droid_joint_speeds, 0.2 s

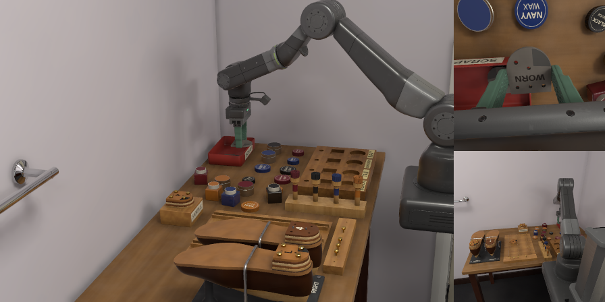R joints 12 62 52 0 66 -15, 695 -203 95, -1 1 -100, -5 100 1, 56. Torso joints 489. Base. Camera 128 1652 783, 30 -89 -35, -95 -30 -4

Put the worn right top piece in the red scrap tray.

[0.33, 0.57, -1.13, 0.00, 0.56, -0.33, 0.58, 0.000, 0.000, 0.000, 0.00]
